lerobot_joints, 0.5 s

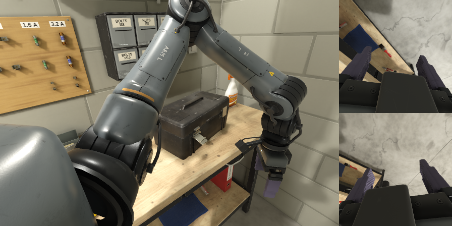R joints 164 -12 136 91 76 70 -146, 428 -345 423, 0 0 -100, 0 -100 0, 94. L joints -16 131 -10 118 -46 22 129, 368 481 83, 0 0 -100, 0 -100 0, 94. Torso joints 391. Base. Camera 183 57 516, -21 87 -44, 98 21 -6
{"right_j1.pos": 164.3, "right_j2.pos": -11.6, "right_j3.pos": 136.2, "right_j4.pos": 91.1, "right_j5.pos": 76.4, "right_j6.pos": 70.3, "right_j7.pos": -146.0, "right_grip.pos": 100, "left_j1.pos": -15.6, "left_j2.pos": 130.7, "left_j3.pos": -10.3, "left_j4.pos": 118.0, "left_j5.pos": -46.3, "left_j6.pos": 21.7, "left_j7.pos": 128.8, "left_grip.pos": 100, "t1.pos": 391.1, "forward.pos": 0.0, "left.pos": 0.0, "turn_left.pos": 0.0}

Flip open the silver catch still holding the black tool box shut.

{"right_j1.pos": 164.3, "right_j2.pos": -11.6, "right_j3.pos": 136.2, "right_j4.pos": 91.0, "right_j5.pos": 76.4, "right_j6.pos": 70.3, "right_j7.pos": -146.0, "right_grip.pos": 100, "left_j1.pos": -15.5, "left_j2.pos": 130.6, "left_j3.pos": -10.4, "left_j4.pos": 118.0, "left_j5.pos": -46.2, "left_j6.pos": 21.7, "left_j7.pos": 128.8, "left_grip.pos": 100, "t1.pos": 391.0, "forward.pos": 1.0, "left.pos": 4.0, "turn_left.pos": -1.2}
